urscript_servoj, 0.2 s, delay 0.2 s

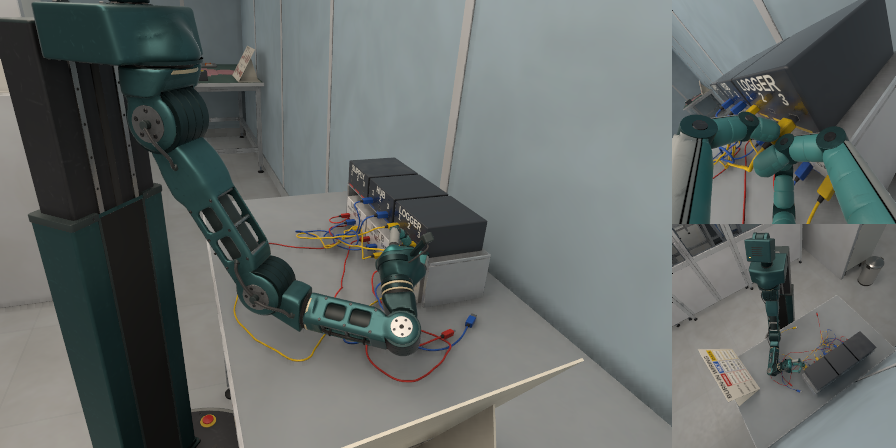R joints -3 25 64 124 -109 65, 469 256 137, -4 100 -4, 50 -1 -86, 12, tips 0 -13 138, -15 -8 115, -11 6 137. Torso joints 603. Base. Camera 631 -626 596, -32 85 -42, 93 37 3
servoj([-0.0571, 0.4313, 1.1257, 2.1558, -1.8948, 1.1341])
rq_move(235)
set_thumb([0.000, -0.013, 0.138])
set_index([-0.015, -0.008, 0.115])
set_middle([-0.011, 0.006, 0.137])
set_torso([0.603])
set_base([0.000, 0.000, 0.0000])

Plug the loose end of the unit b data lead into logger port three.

servoj([-0.0642, 0.4199, 1.1394, 2.1456, -1.8344, 1.0981])
rq_move(225)
set_thumb([0.000, 0.011, 0.115])
set_index([-0.015, -0.008, 0.118])
set_middle([0.020, -0.012, 0.101])
set_base([0.000, 0.000, 0.0003])
